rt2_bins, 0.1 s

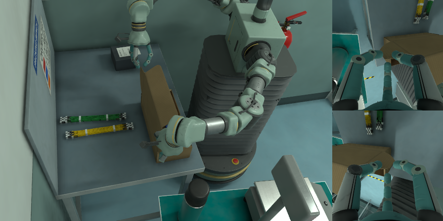R 557 143 209, -4 37 -93, -33 -88 -34, 29, tips 0 -23 146, 20 12 147, -19 11 147. L 471 584 207, 10 -36 -93, 63 -70 34, 25, tips 0 20 147, 18 -10 147, -18 -10 147. Base. Camera 581 1144 1077, -11 -64 -76, -99 6 9

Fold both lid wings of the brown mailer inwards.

0 127 130 124 128 128 128 217 128 129 128 127 127 128 129 127 128 128 126 124 128 128 128 230 128 126 128 127 129 128 129 129 128 128 128 128
